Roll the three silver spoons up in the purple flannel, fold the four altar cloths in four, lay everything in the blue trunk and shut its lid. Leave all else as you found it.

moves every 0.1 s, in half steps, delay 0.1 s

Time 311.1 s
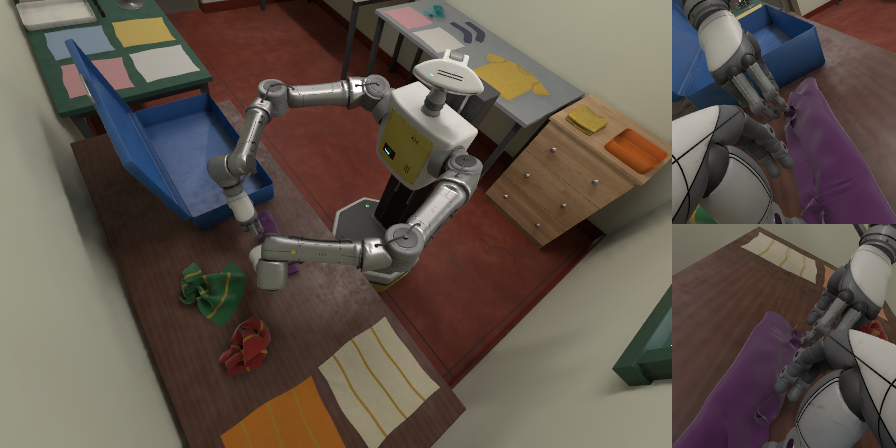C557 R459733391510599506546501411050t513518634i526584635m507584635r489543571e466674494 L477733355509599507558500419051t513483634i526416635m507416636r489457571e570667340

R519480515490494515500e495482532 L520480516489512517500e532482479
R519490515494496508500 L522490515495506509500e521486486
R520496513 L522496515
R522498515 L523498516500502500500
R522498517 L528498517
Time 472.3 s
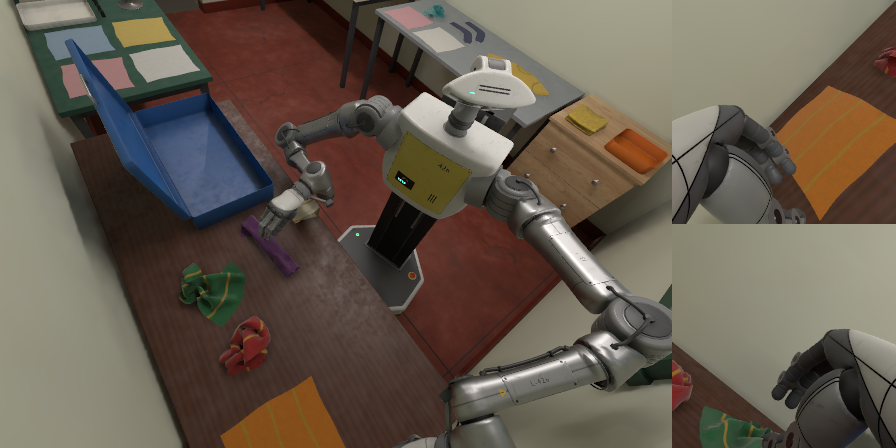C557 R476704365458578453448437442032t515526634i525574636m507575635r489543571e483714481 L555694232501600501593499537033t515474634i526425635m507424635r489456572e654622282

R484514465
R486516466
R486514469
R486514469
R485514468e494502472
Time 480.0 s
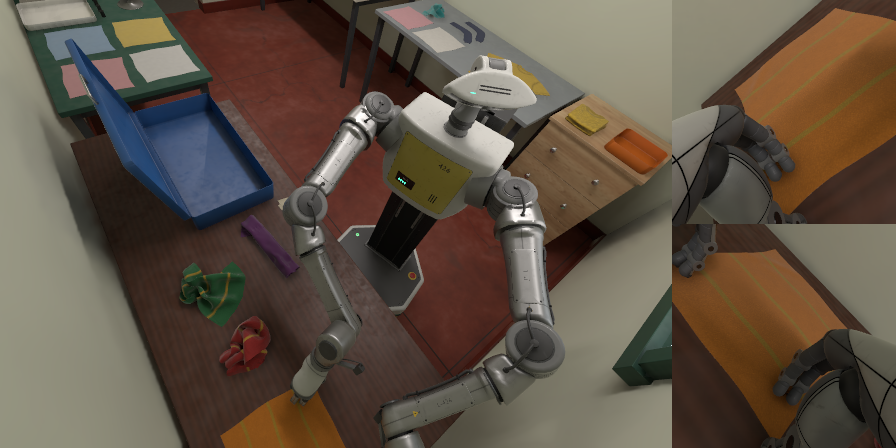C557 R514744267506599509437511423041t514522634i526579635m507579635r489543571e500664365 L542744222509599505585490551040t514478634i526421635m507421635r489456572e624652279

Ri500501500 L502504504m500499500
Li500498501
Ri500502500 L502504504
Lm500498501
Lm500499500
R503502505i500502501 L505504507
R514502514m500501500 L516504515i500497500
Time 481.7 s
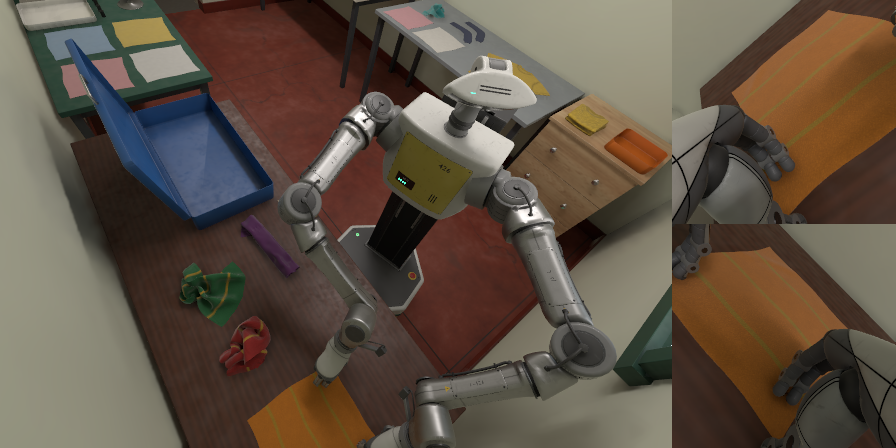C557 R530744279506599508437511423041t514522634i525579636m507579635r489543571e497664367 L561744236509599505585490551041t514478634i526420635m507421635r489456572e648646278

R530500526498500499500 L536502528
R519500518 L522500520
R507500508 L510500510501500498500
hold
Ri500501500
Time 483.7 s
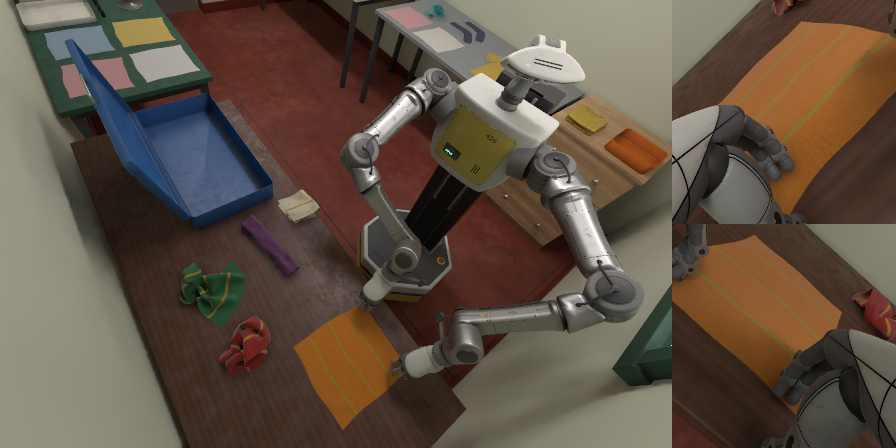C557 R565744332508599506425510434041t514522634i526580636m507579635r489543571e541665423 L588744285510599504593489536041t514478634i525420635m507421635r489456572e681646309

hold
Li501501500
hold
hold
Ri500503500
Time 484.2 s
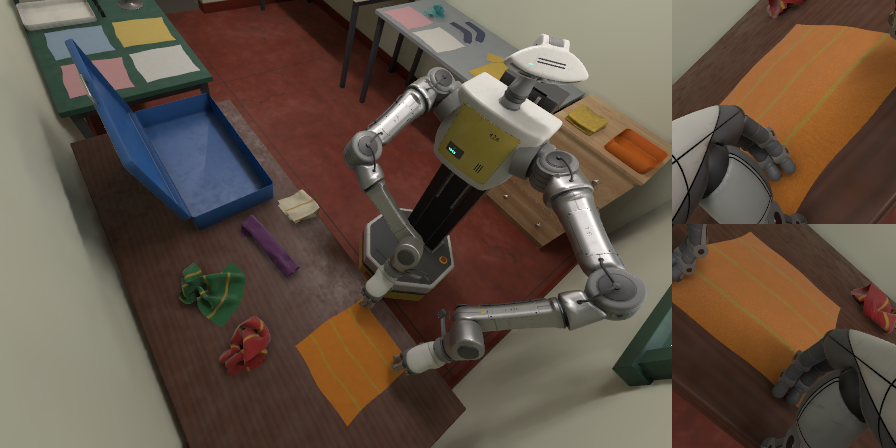C557 R565744333508599506425510434040t514522634i525578635m507579635r489543571e542665424 L588744285510599504593489536040t514478634i526423635m507421635r489456572e682645310

Li500497500
Li500497500
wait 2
R499490502500498500500 L500492503
R499482502 L500486503500498500500
R496480502500496500500 L498484503499498502500
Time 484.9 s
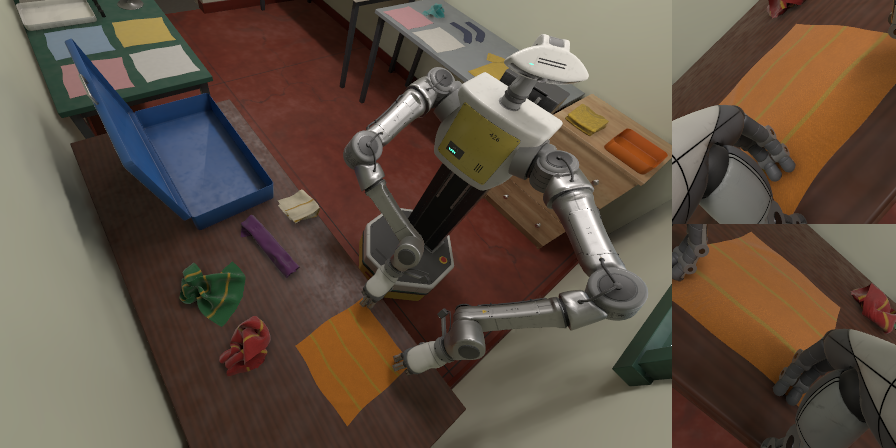C557 R565743333508599507426510434041t514522634i525580635m507579635r489543571e542664424 L589743286510599504593489536041t514478634i526419636m507421635r489456572e682645310

R493486499500494500500 L498488503499498502500i500501500
R482492494500490500500 L499492502500496500500
R473496486500486500500 L498496499
R464498482500482500500 L498498499500496500500
R461498482499482502500 L498498499
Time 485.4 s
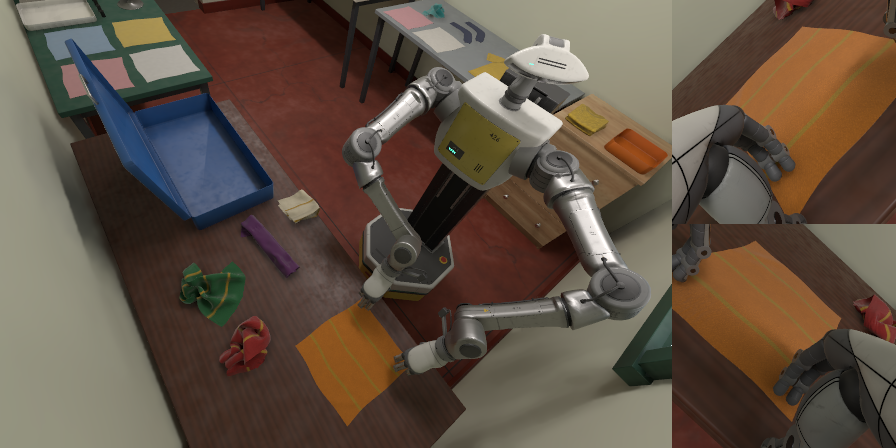C557 R561741330507599508432511428041t514522634i525580635m507579635r489543571e541662425 L588742285510599504592489538041t514478634i526420636m507421635r489456572e683645310

R470498486499486502500 L500498500498498499500
R482500494498492499500 L499498502498498499500
R492504497498496499500 L500500503
R499506502 L500504503
R500510503e507504495 L500508503
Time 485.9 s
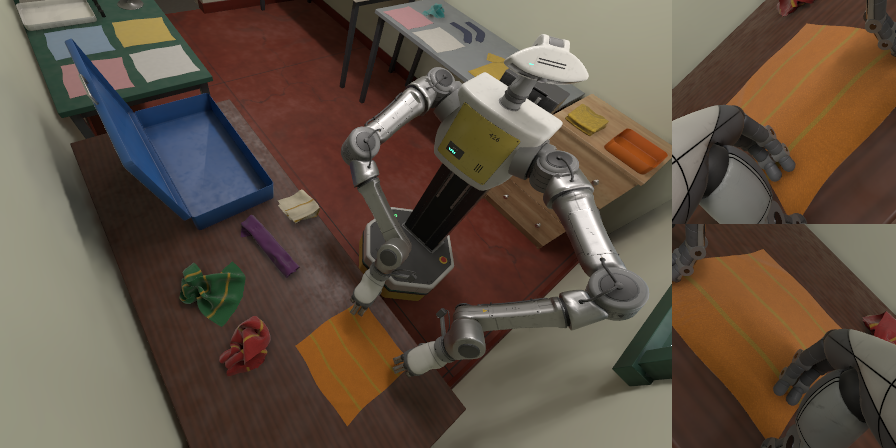C557 R555742327507599508439511422041t514522634i525580635m507579635r489543571e540663426 L588742284510599504591489540041t514478634i526420636m507421635r489456572e682645310

R500512503 L500508503
L502504504
hold
Ri500499500
hold
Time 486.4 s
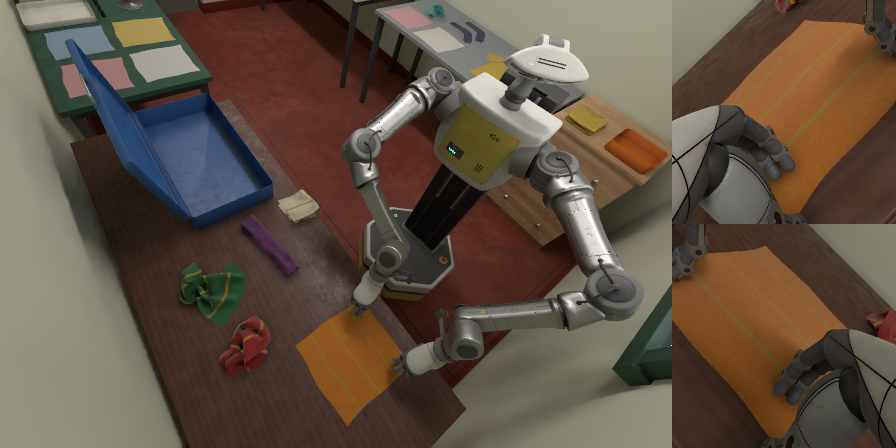C557 R555744327507599508439510422041t514522634i525579635m507579635r489543571e541663425 L588744285510599504591489540041t514478634i526420636m507421635r489456572e682646310

hold
hold
hold
L498496503
hold
L499498504
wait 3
R500500503 L500500503
L500502503
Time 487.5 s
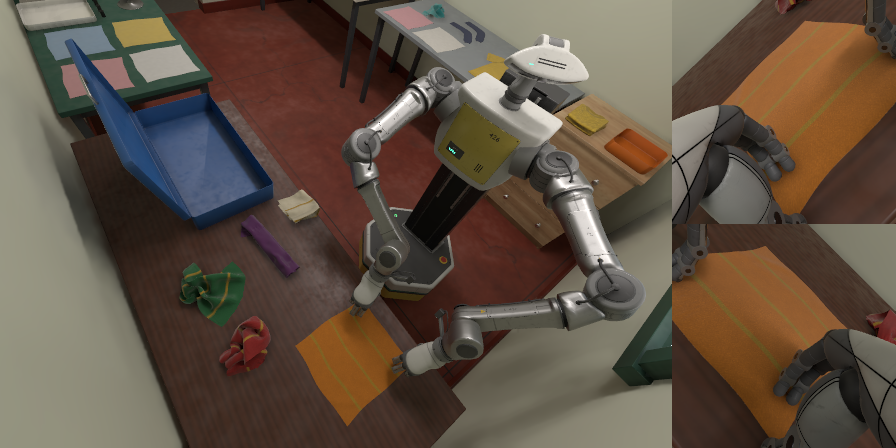C557 R555744327507599508439510422041t514522634i525579635m507579635r489543571e541663425 L588744285510599504591489540041t514478634i526420636m507421635r489456572e682646310

L502502504
R500500503i500501500 L502502504
L502502504500500500500
Li499500500
Rm500501500
hold
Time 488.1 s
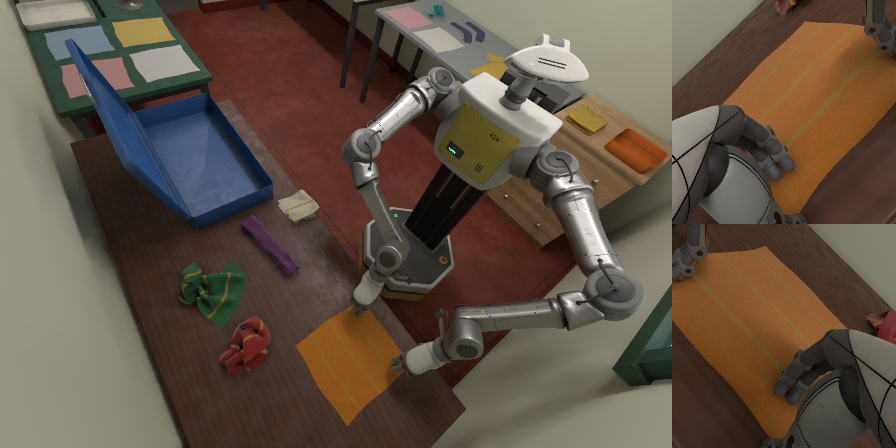C557 R555744327506599508439510422041t514522634i525579635m507579635r489543571e541664425 L588744285509599504591490540041t514478634i525420635m507421635r489456572e682647310

R500500503i501501501 L502502501
hold
hold
R497502510 L498502509
R490500523500498500500 L491502521i501500500
R484500533500496500500 L487502533501502498500
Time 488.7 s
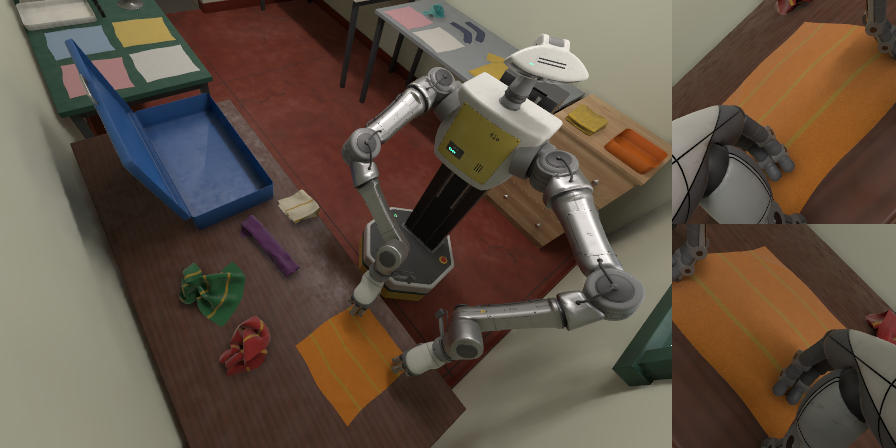C557 R555744328506600508439510422041t514522634i526580636m507580635r489543571e539663427 L587744285509600504591490540041t514478634i525421635m507421635r489456572e682647310

R483500538501494498500i499501500 L486502537i501499500
R486502537 L487504536
R487502536503496500500 L490504535498502499500i500498500
R490502535 L492504537m500499501
R493502535500496500500i500499499 L494504536501502498500i501497501
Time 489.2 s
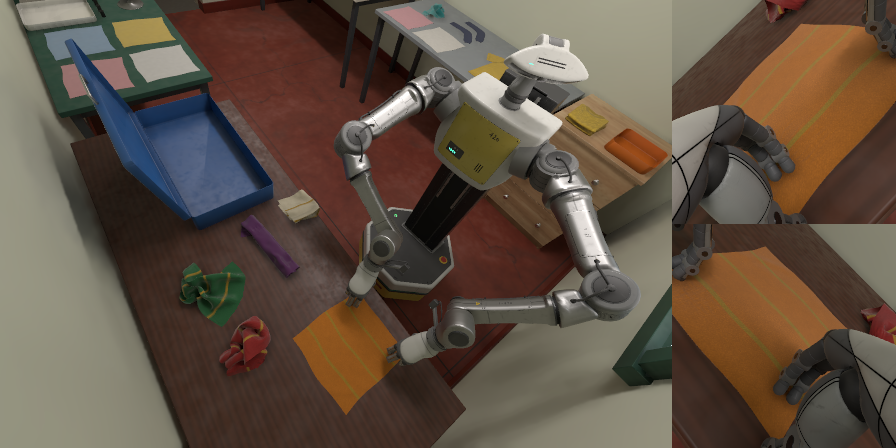C557 R551744336506599508442510419042t514522634i526581636m507580635r489543571e532663434 L584744293509599503592490539040t514478634i525422635m507421635r489456572e681649310

R494500536 L494504536
R496500535501498498500 L494504536501502498500
R497500533503498500500 L497504536
R500500533 L498504534
R500500533i500500501 L501504534i501498501
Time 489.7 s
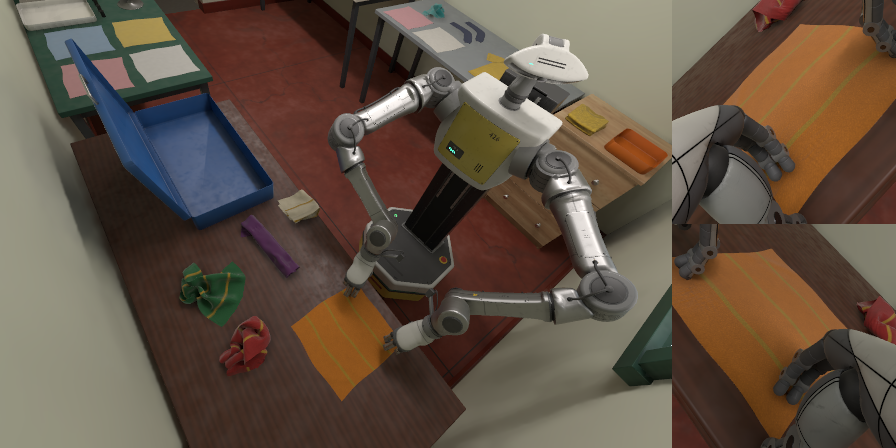C557 R550744345506599509444510418041t514522634i526580635m507580635r489543571e528663441 L582744301509599504592490538041t514478634i526421635m507420636r489456572e681651310

R500500533m500500501 L502504532
R502500532 L504504534
R507500533i500499500m500499500 L507504533
R510502533 L510504533
R512502533 L511504534
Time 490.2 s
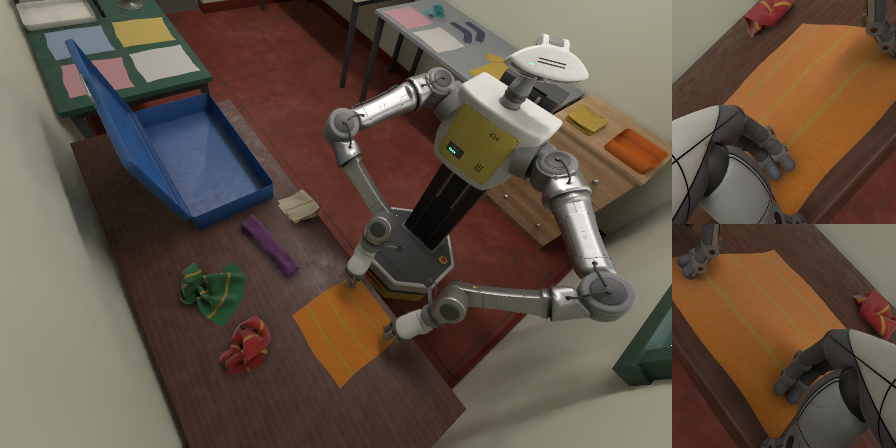C557 R551744353506599509444510418041t514522634i526580636m507580635r489543571e524663447 L583744309509599504592490538042t514478634i526419636m507420636r489456572e682652310

R512500527 L511504529i500499499
Li500500499
Lm500500499
hold
hold
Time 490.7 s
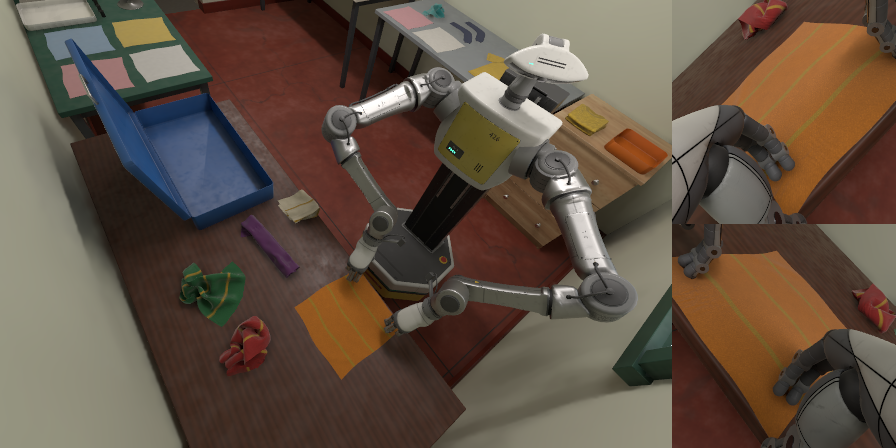C557 R553744357506599509444510418041t514522634i526579635m507579635r489543571e523663449 L584744313510599504592490538042t514478634i526419635m507420635r489456572e683653310

R508504509496494502500 L511504509498504503500i499501500
R515506517491490505500 L520504513495506509500
R516508518485494509500 L523506516494504513500
R513510516484498510500 L519508515494502518500
R512510514480500512500m500501500 L514510511493500522500i500501501
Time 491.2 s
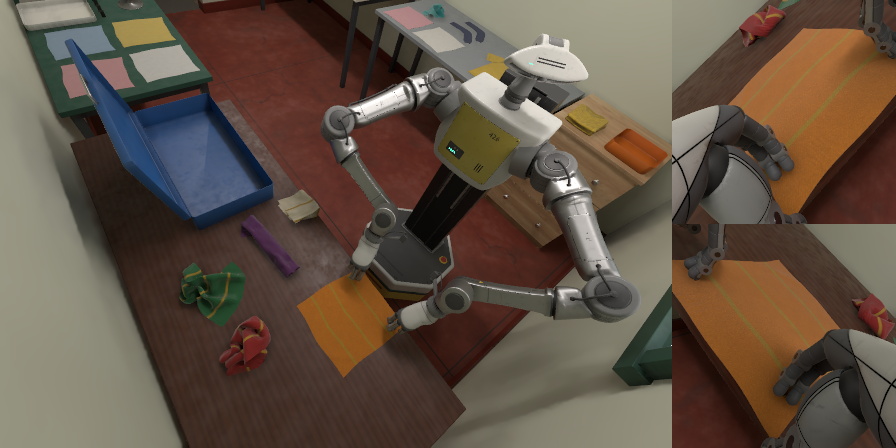C557 R555744358500600501447501415041t514522634i526580635m507579635r489543571e522668453 L587745315502600500594498535042t514478634i525420635m507420635r489456572e692658310

R510512513477500513500e501540521 L514510508493500525500
R509512512476500514500 L513510510492500527500
R510510510476500514500 L513512510490500525500i501502500
R508510509477500513500 L511512509490500525500
R507510508477500513500 L509512507490500525500i500503499
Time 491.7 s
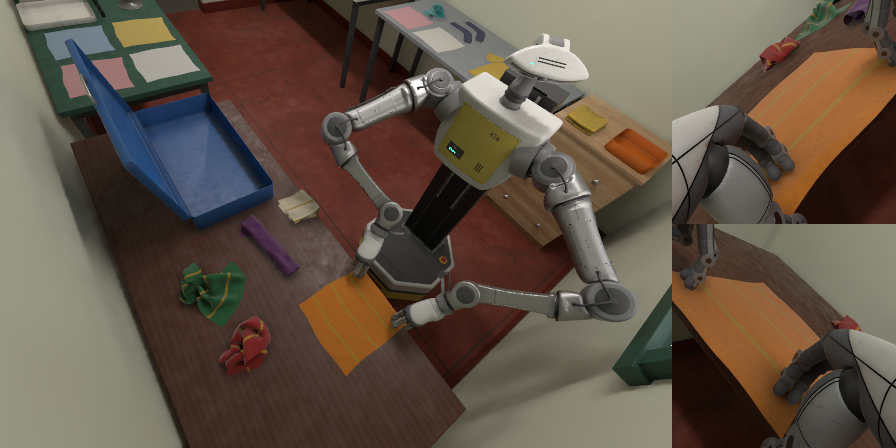C557 R557746360488597481448477417042t514522634i526580636m507581635r489543571e523679458 L589746316480598492591522535042t514478634i526419636m507420635r489456572e705673315

R505510509479500514500m500499501 L508512506490500525500
R507510508476500514500m500498501e510538513 L508510506490500525500m500501501e540570534
R505510507476500514500 L508510506490500525500
R505510507477500513500m500497500 L505510507490500525500
R503510505479500514500 L505512507490500525500i500499500m500502500
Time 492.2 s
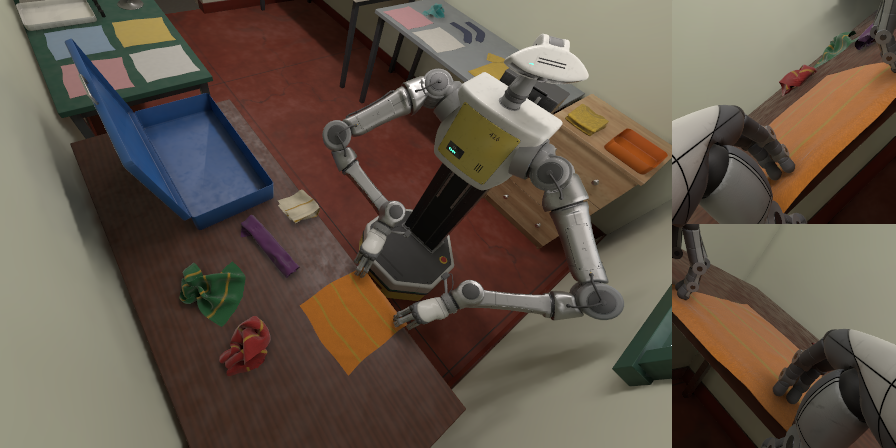C557 R558748361476589462453455424042t514522634i526579636m507581636r489543571e526689462 L590748317458590484584545532041t514478634i525422635m507419636r489456572e716691324

R505512507477500513500m500497499 L505510507492500527500
R503510505476500514500 L505510507492500527500
R503510505476500514500m499496499e515528504 L503510505490500525500m499502499
R503510505479500514500 L503508505490500523500
R503508502481500511500m500497499 L502506504491500521500
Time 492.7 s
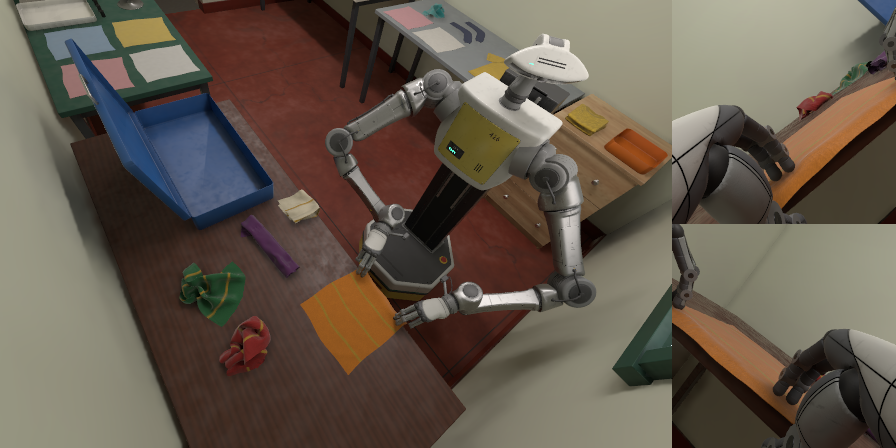C557 R558750361465576445460435436041t514522634i526579636m506580636r489543571e529697464 L590750318439576477571565527041t514478634i525421635m506421635r489456572e724718347

R503508502481500511500 L504510501491500521500m501500500
R500508503479500514500 L508514499493498522500m501499500
R500510503478498515500 L509514502491498524500
R502510501477498513500 L502512501490498525500
R501506498483500509500 L500508500492498519500
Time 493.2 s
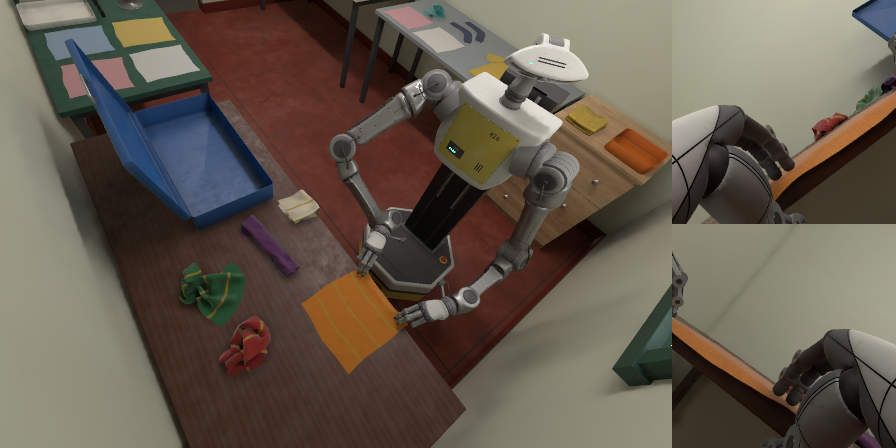C557 R558751361458560432469420449041t514522634i526580636m507579635r489543571e534704464 L590751318426561472557579521042t514478634i526419635m507419635r489456572e703746394

R501504498491500505500m500499500 L499504502497498510500
hold
Li500503500m499502500
Lm499503500
Rt500502500i500498500 Lt500499500m500504500
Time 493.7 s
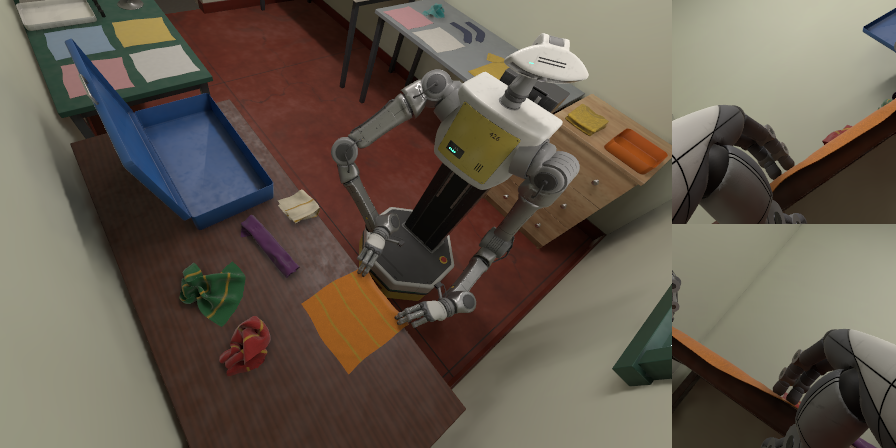C557 R558752360456554428471416454041t514522634i526580636m507580635r489543571e535705464 L590752318422555470551584520043t514478634i526419635m506419635r489456572e699747399

R498498499t500506499i500496499m500497499r500500499e498492493 L496498499t500497500i500502500m500502500r500500499
R497496498t500503500i500496500m500497500r500500501 L494496498t500492499i500504500m500504499r500500497
R497494498t500502500i500498500m500498500r500500501 L494494498t500498500i500503500m500503500r500501500
Rt500505499i499496499m500497499r500500498 L496494499t500498500i500505500m500505500
R498494499t500501500i500497500m500498500r501500500 L496492499i500505500m500505500
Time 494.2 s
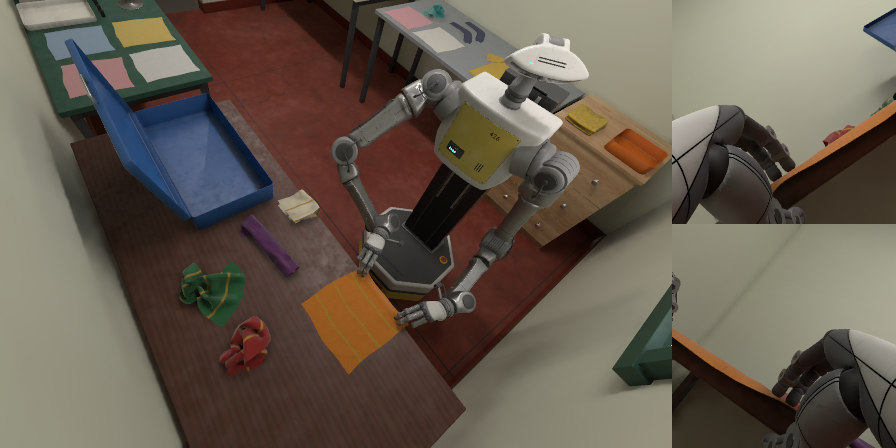C557 R558751360456555429471416454034t515527634i526577635m507577635r489544571e535704463 L590751317422555470551584520035t515473634i526422636m507422635r489457571e699747398

R498494499t500502500i500496500m500496500r500500501 L496492499t500497501i500506500m500505500
R500494500t500501501m500497501 L496494499t500499500i500502500m500501500
R500494500t500503501i500496500m500496501 L497494500t500494499i499504499m500504499r500499498
R500494500t499500500i500499500m500499500 L497494500t500498500i500504500m500503500r500499500
R500494500t500505499i500496500m500497499r500500498 L497492500t500497500i500505500m500505500
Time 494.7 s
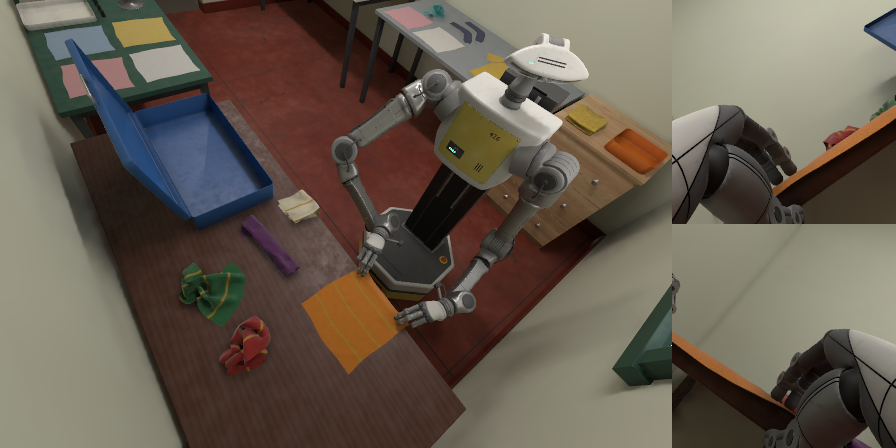C557 R557750359456555429471416454026t515530634i526572635m507572636r489544572e534704463 L589750317422555470551583520025t515469634i526427635m507427635r489456570e699746396

R500494500t500503500i500497500m500497500r500500499 L499492502t500501500i500502500m500501500r500500501
R500492500t501504500i500495500m500495500 L499492502t500496499i499502499m500502499r500500499
R502492501t500500501i500499500m500499500r500500501 L499492502t500500501i500502500m500501500r500501500
R502494501t500504499i500497499m500498499r500500499 Lt500497500i500504500m500504500
R502494501t500501500i500498500m500499500r500500501 L500494503t500497500r500500501
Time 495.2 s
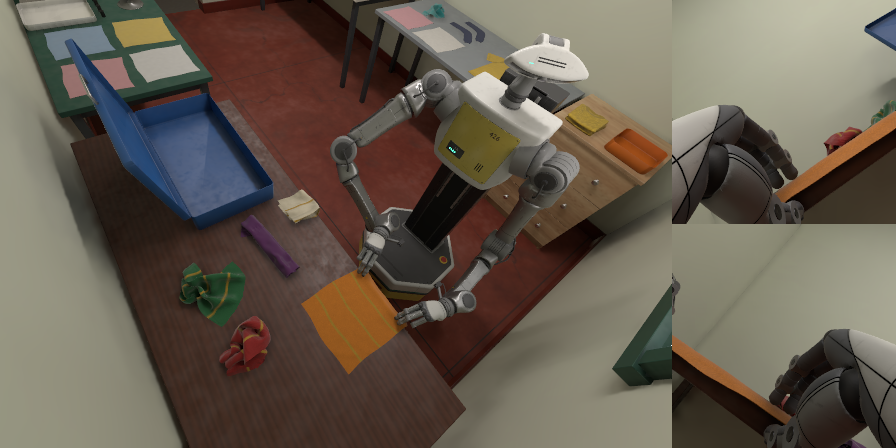C557 R557749359456555429471416454018t516533634i526568635m507568635r489544571e534703463 L588749317422555471551583520020t516468634i526432635m507431635r489457571e699746395

R501494498t501504500i500496500m500496500 L500492503t501495500i500505500m500505500
R503494500i500496500r500500501 L500492503i500504500m500504500
R502494501t501504500i500495500m500496500 L502492501t500497500i500505500m500504500
R502492501t500499500m500496500 L503494502i500501500m500502500
R502492501i500495500m500496500 L502494504t500496499i500502499m500502499r500500499
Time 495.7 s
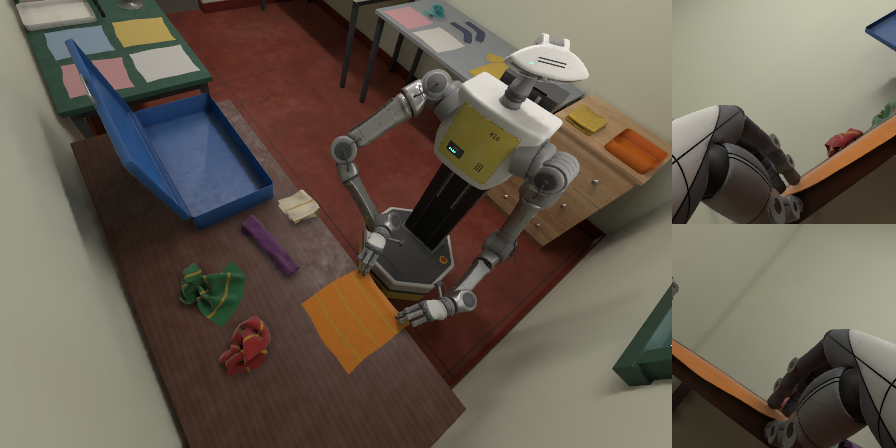C557 R558747359456555429471416454009t516537634i526561635m507563635r489543572e534703463 L588747317422555471551583520008t516462634i526438635m507437635r489457572e700746395

R503494502i500495500m500496500 L502494504t501492498i499504499m500503499r500500497
R503496502i500495500m500496500 L502494504t500499500i500503500m500502500r500501500
Ri500495500m500496500 Lt500499501i500503501m500503501r500500501
Ri500495499m500495500 Li501503501m500503501
Ri500495499m500495500 Lt500498500i500505500m500504500
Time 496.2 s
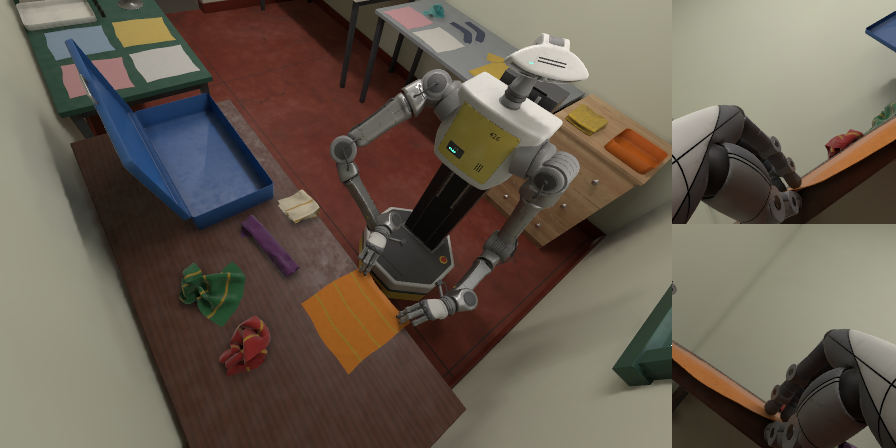C557 R558747359456555429471416454004t516535634i526554636m507557635r489543572e534703463 L589747317422555471551583520001t517458634i526442636m507441635r489457571e701746395

R500498503m500495500 Lt501496500i500506499m500505500
Rt500503499i499500500m500499499 Li500506499m500505500
Rt501509498i498498499m500496498r500500499 L500498500t501495500m500505500
Rt501513497i498496498m499495497r500500497 Lt501494500m500505500
Rt501513496i499495498m499494497r500500497 Lt501493499i498502499m500504499
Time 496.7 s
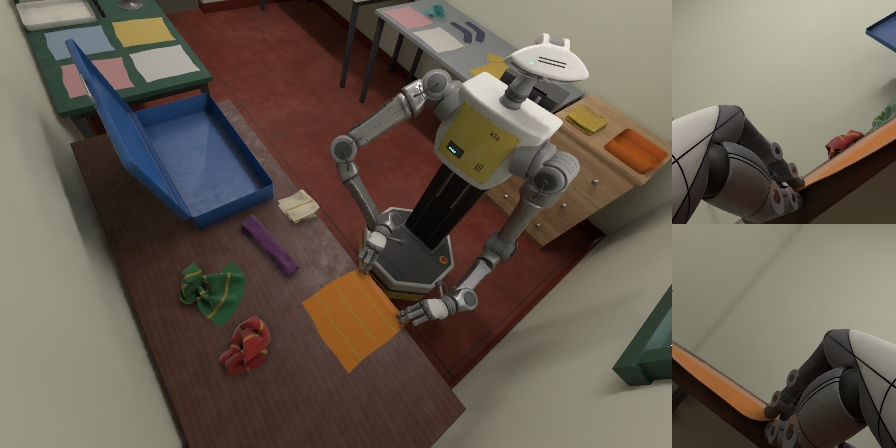C557 R558746359456554429471416454000t516537634i525551635m507555635r489544570e534703463 L589746317422555470551584520000t517458636i527445636m507445637r489457571e701746394

Rt501513496r500500497 Lt501493498i498504499
Rt501513496r500500497 Lt502488496i497507498m499507497r500500498
Rt501513496r500500497 Lt502484495i497509497m499509496r500500497
Rt501513496r500500497 Lt502484495i497509497r500500497
Rt501513496r500501497 Lt502484494r500500497
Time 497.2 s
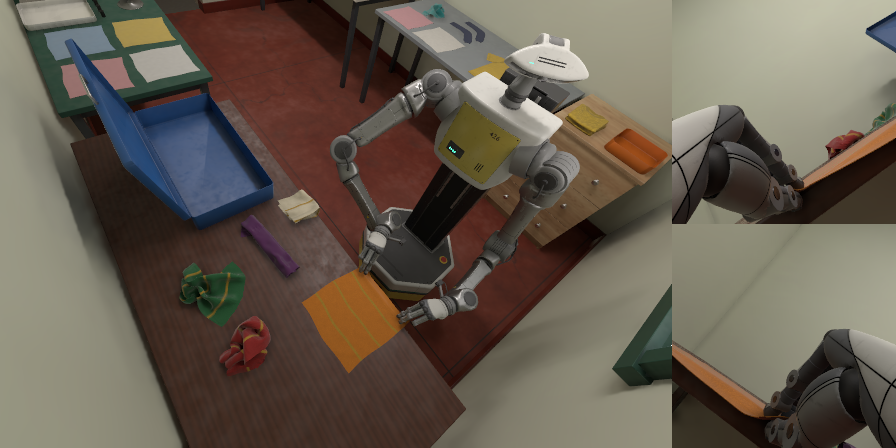C557 R558746359456555429471416454000t516537634i526551635m507555635r489544565e534703463 L589746317422555470551584520000t517457636i526446636m508446637r489456569e701746394

Rt501513496r500501497 Lt502486495i498507497m499508496r500500497
Rt501513496r500501497 Lt501488496m499507496r500500497
Rt501513496 Lt502487496m498507496r500500497
Rt501513496r500501498 Lt502486495m498508496r500499497
R502498501t501513496 Lt502485495i497508497
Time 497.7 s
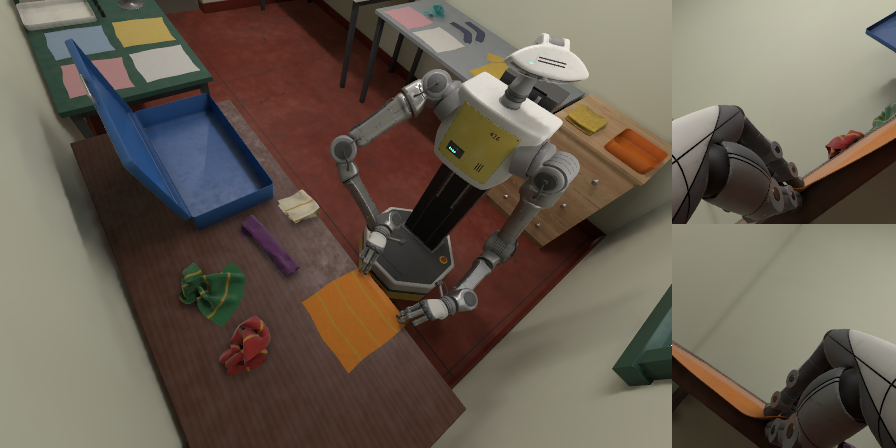C557 R558746359456555429471416454000t516537634i526551635m507555635r489545561e534703463 L588746317422555470551584520000t517457635i527445636m507446637r489456564e701746394

R502496501t501513496r500502499 L502498501t502484495i497509497m499509496r500499498
R502492501t501513496 L502494501t502484495r500499498
R499488502501502498500t501513496 L502490501t502485495i497508497m499508496
R499484502t501513496 L500486503500500497500t502484494i497508497r500499499
R502482501503502500500t501513496e494488495 L500482503t502483494r500499499
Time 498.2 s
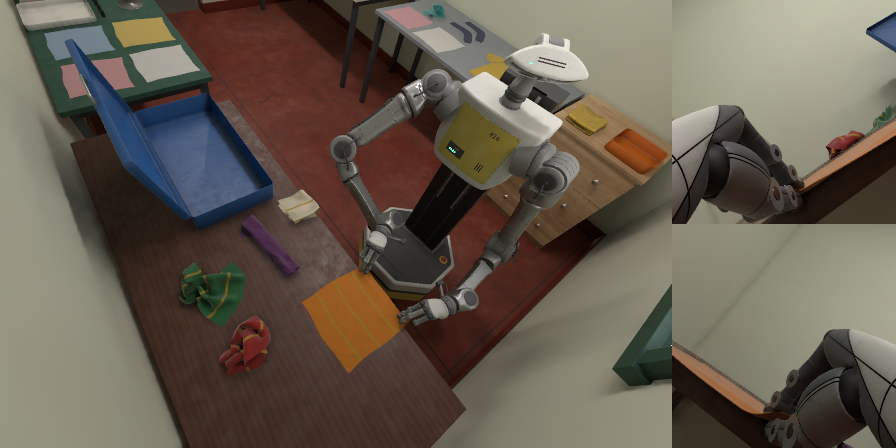C557 R558745359456556429470417453000t516537634i526551635m507555635r489547560e533702464 L589745317422556470552583520000t517457636i526447635m507446637r489455561e703745393

R500480500503502500500t501513496e492486494 L500480500500500497500t502483494
R497476498505502497500t501513496e490484497 L497476498502500494500t502483495m499508496
R494470498507502495500t501513496e488482499 L492470497505500491500t502483495
R492466494509504495500t501513496e487478497 L488464496503498490500t502483494
R491468493511504493500t501513496e488476496 L485462496503498490500t502484494
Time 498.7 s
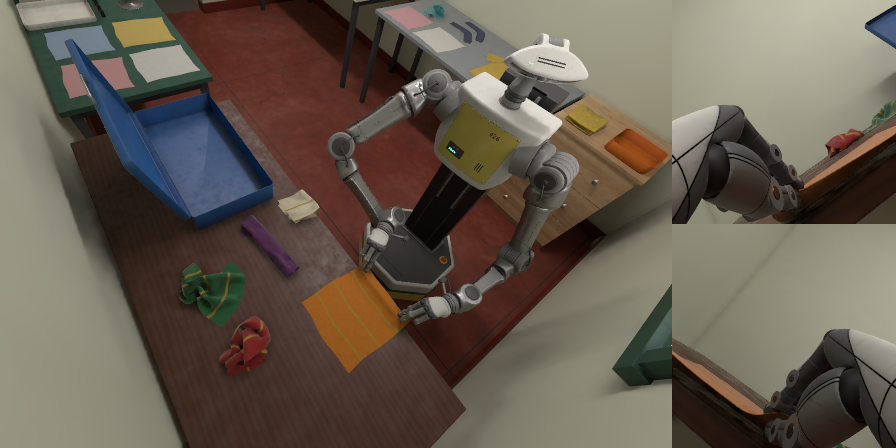C557 R557738358456561434467421449000t516537634i526551635m507555635r489547560e530697463 L587739316426561471557579522000t517457636i526446636m508446637r489454561e714738374

R489468491512504491500t501513496e487474494 L485462496504500488500t502484494e557356292
R486466492512506491500t501513496 L489466491506498487500t502483494e525348316
R485466490515506491500t501513496 L489470489508496483500t502483495e495364361
R481464488516506490500t501513496 L484468488508496481500t502483495e475382393
R481464488517506488500t501513496 L481466488507498478500t502483495
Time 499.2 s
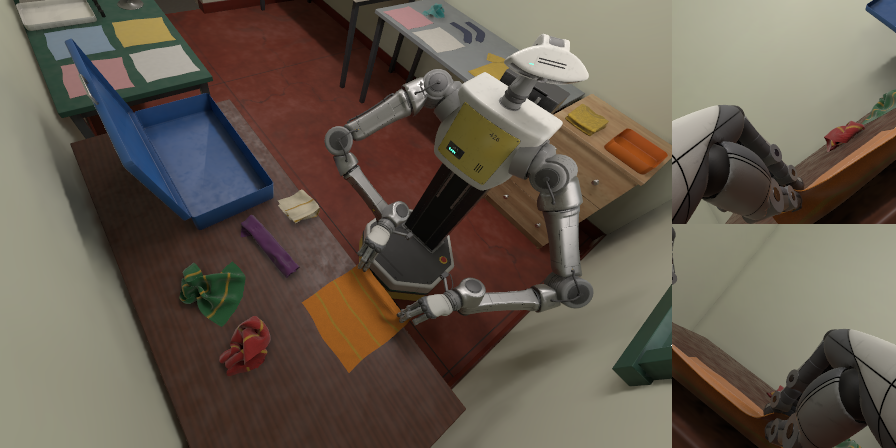C557 R553731355459572444458431442000t516537634i526551635m507555635r489547560e527690461 L583730314435571473566570528000t517457636i526446636m508446637r489454561e719704333

R480466487518506486500t501513496 L480468487509498476500t502484494
R477468484518506486500t501513496 L477468487510496477500t502484494
R477470484517506485500t501513496 L476470486509496479500t502484494
R477474484517506485500t501513496e490458484 L474472485509498479500t502484495
R475474483518504486500t501513496 L474474485510498477500t502484495
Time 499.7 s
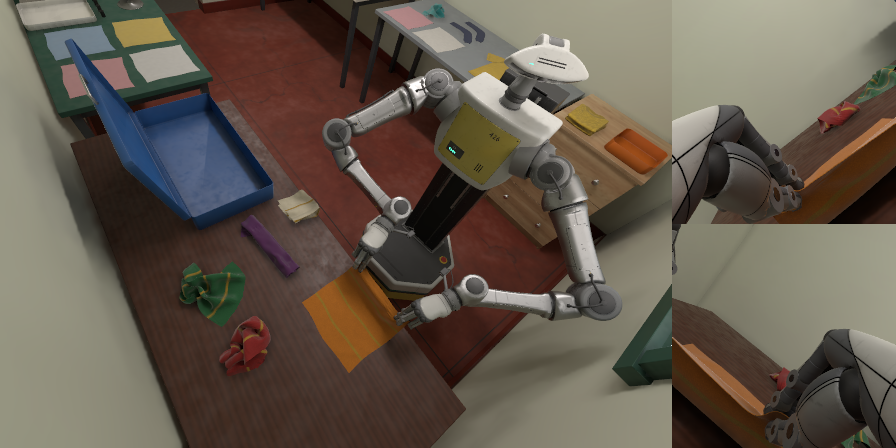C557 R548724351467585459447447434000t516537634i526551635m507554635r489547560e524681458 L578724309451584478577553534000t517457635i526446636m508446637r489454561e708681318

R474476482520504485500t501513496 L472474483510496477500t502484495
R471478482518504484500t501513496 L471476482510496477500t502484495
R469478481518504484500t501513496 L469478481510496475500t502484494
R471482482517504485500t501513496 L471482482510498477500t502484494
R483488489510502490500t501513496 L482486491506498487500t502484495
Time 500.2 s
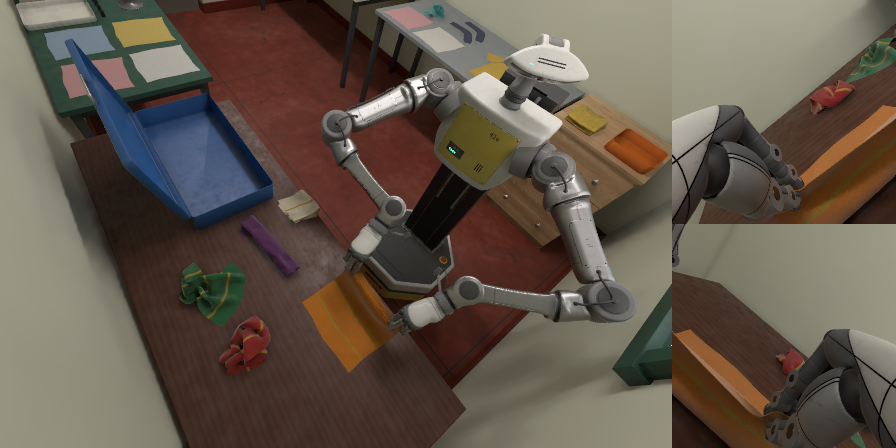C557 R541720346478594475438467429000t516537634i526550634m507554635r489547560e522671454 L571720304470594486585533541000t517457635i526446636m508446637r489454561e694663311

Rt501513496 Lt502484495
Rt501513496 Lt502484495
Rt501513496 Lt502484495
Rt501513496 Lt502484495
Rt501513496 Lt502484495
R498500503t501513496 L500500503t502484495
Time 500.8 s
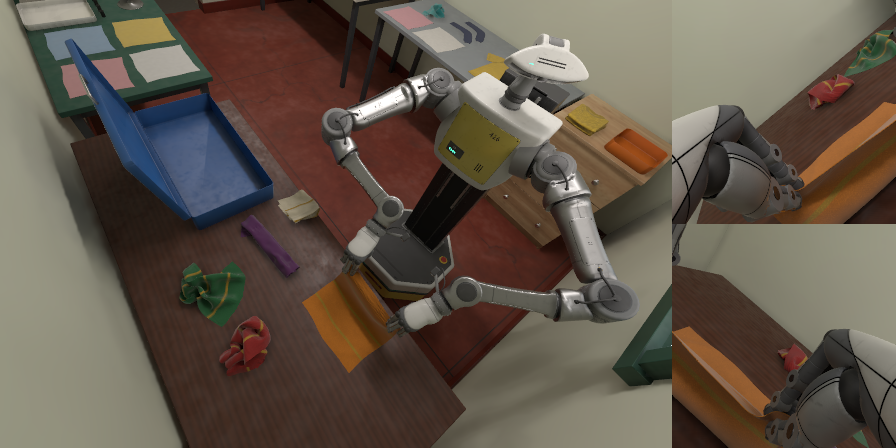C557 R540719345480595477437469428000t516537634i526550634m507554635r489547560e522670453 L570719304472595486586531541000t517457636i526446636m508446637r489454561e693662311

Rt501513496 L500500503t502484495
R499498504t501513496 Lt502484494
Rt501513496 Lt502484494
Rt501513496 Lt502484495
Rt501513496 Lt502484495
Rt501513496 Lt502484495 B504500500
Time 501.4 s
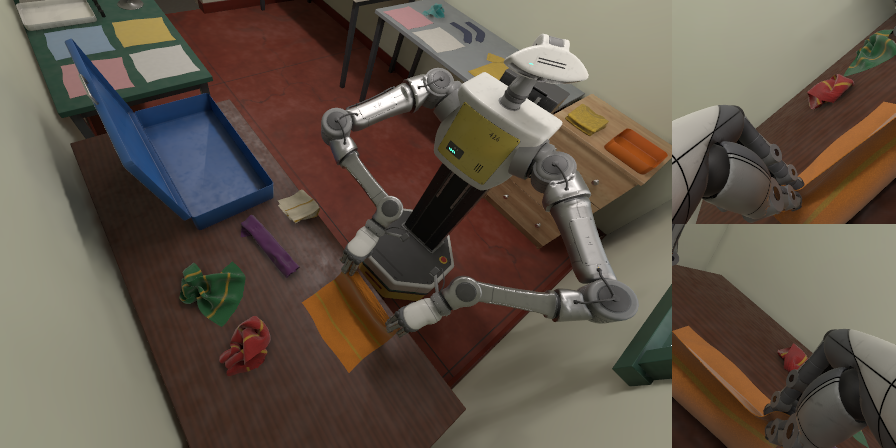C557 R540719346480595477437469428000t516537634i526550634m507554635r489547560e522670454 L570719304472595486586531542000t517457636i526446636m508446637r489454561e693662311

Rt501513496 Lt502484495 B514499500
R499500502t501513496 Lt502484495 B526498500
Rt501513496 Lt502484495 B534497500
Rt501513496 Lt502484494 B534497500
Rt501513496 Lt502484494 B526498500
